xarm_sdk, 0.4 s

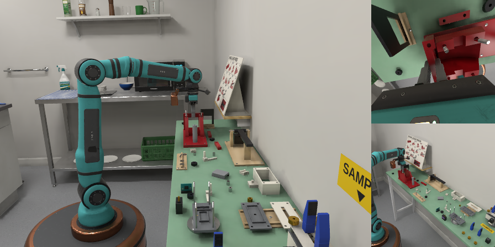R 515 381 101, 0 0 -100, 19 -98 0, 13. Camera 761 -1204 490, -17 95 -26, 98 17 -3
arm.set_servo_cartesian([515.0, 381.5, 100.5, 179.7, 0.0, 10.7])
arm.set_gripper_position(103)

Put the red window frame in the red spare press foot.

arm.set_servo_cartesian([515.0, 380.6, 100.1, 179.7, 0.0, 10.7])
arm.set_gripper_position(219)
